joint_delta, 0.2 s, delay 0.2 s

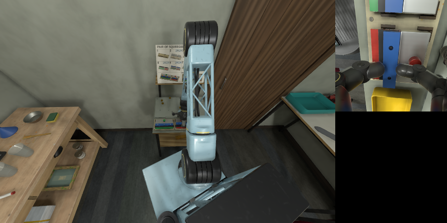R joints 23 42 -4 130 11 12 -13, 468 -202 47, -6 3 -100, 91 -41 -6, 17, tips 0 -23 158, 30 94 177, 0 18 160, -30 94 176. Torso joints 610. Camera 9 171 936, 57 -27 -78, -43 -90 0

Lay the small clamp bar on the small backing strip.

R502504502499500497499485t500507497i500500500m500490495r500500500
